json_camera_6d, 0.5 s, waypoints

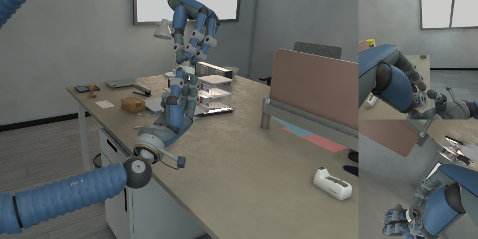R 15 -120 950, 18 -98 1, 37 8 93, 46, tips 26 39 198, 42 110 200, 11 111 200, -18 64 105. L 21 -189 943, -20 97 -14, -78 -7 62, 9, tips 27 -57 198, 42 -87 199, 11 -95 199, -18 -66 97. Camera 625, 2 -93 -37
{"right": {"position": [0.015, -0.120, 0.950], "rotation": [0.913, 0.161, -0.376, 0.367, 0.081, 0.927], "gripper": 0.046, "thumb": [0.026, 0.039, 0.198], "index": [0.042, 0.110, 0.200], "middle": [0.011, 0.111, 0.200], "ring": [-0.018, 0.064, 0.105]}, "left": {"position": [0.021, -0.189, 0.943], "rotation": [-0.593, -0.232, -0.771, -0.780, -0.073, 0.622], "gripper": 0.009, "thumb": [0.027, -0.057, 0.198], "index": [0.042, -0.087, 0.199], "middle": [0.011, -0.095, 0.199], "ring": [-0.018, -0.066, 0.097]}}

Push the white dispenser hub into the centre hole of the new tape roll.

{"right": {"position": [0.016, -0.120, 0.950], "rotation": [0.913, 0.160, -0.376, 0.368, 0.081, 0.926], "gripper": 0.044, "thumb": [0.026, 0.041, 0.198], "index": [0.042, 0.109, 0.200], "middle": [0.011, 0.112, 0.199], "ring": [-0.018, 0.064, 0.105]}, "left": {"position": [0.019, -0.186, 0.945], "rotation": [-0.643, -0.239, -0.727, -0.742, -0.039, 0.669], "gripper": 0.000, "thumb": [0.026, -0.061, 0.197], "index": [0.042, -0.086, 0.199], "middle": [0.011, -0.092, 0.198], "ring": [-0.018, -0.067, 0.096]}}
